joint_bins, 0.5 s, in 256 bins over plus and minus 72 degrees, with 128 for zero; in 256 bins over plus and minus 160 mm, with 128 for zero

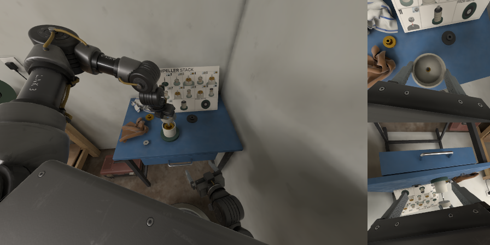R joints -24 -1 -32 130 -5 -49 -13, 346 19 870, 67 57 -47, -65 76 0, 110. L joints 104 38 -113 124 -68 -23 -9, 525 245 978, 42 -2 -91, -4 -100 0, 75. Torso joints 766. Base. Head 18 50. Camera 123 24 1457, 61 20 -77, 31 -95 0

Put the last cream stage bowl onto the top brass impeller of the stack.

128 128 128 128 128 128 128 255 125 128 127 127 129 125 127 160 128 128 128 128 128 128
